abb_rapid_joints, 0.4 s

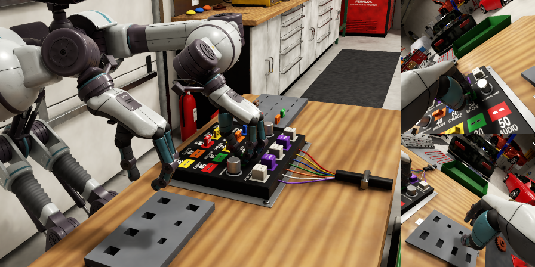R joints 132 66 -79 101 -103 73 -149, 804 -376 142, 0 0 -100, 99 11 0, 37, tips 22 30 153, 33 87 155, 9 86 154. L joints 132 22 -91 96 56 -85 83, 838 -64 57, 5 1 -100, -99 -13 -6, 1, tips 19 -48 151, 31 -68 155, 10 -71 154. Torso joints 271. Base. Camera 1290 -915 525, -51 76 -39, 84 54 -4
T_ROB_R: MoveAbsJ [131.8,65.7,-78.8,101.3,-103.2,72.9,-149.5], vmax, fine, tool0;
T_ROB_R: g_MoveTo 36.6;
T_ROB_R: Set_thumb [21.5,29.5,153.1];
T_ROB_R: Set_index [33.4,86.7,154.5];
T_ROB_R: Set_middle [8.9,86.4,154.5];
T_ROB_L: MoveAbsJ [132.5,21.9,-90.9,96.3,55.7,-85.3,83.2], vmax, fine, tool0;
T_ROB_L: g_MoveTo 0.9;
T_ROB_L: Set_thumb [18.9,-48.1,151.4];
T_ROB_L: Set_index [30.9,-67.8,154.8];
T_ROB_L: Set_middle [9.8,-71.0,154.5];
Set_torso [270.9];
Set_base [0.0,0.0,0.0];

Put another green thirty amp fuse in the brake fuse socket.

T_ROB_R: g_MoveTo 37.2;
T_ROB_R: Set_thumb [21.6,29.6,153.3];
T_ROB_R: Set_index [33.4,86.4,154.5];
T_ROB_R: Set_middle [8.8,86.6,154.6];
T_ROB_L: MoveAbsJ [132.7,22.0,-90.7,96.2,55.9,-85.6,82.8], vmax, fine, tool0;
T_ROB_L: g_MoveTo 2.6;
T_ROB_L: Set_thumb [19.0,-46.7,151.5];
T_ROB_L: Set_index [30.6,-68.0,155.0];
T_ROB_L: Set_middle [9.9,-72.0,154.5];
Set_base [-0.1,0.1,0.0];
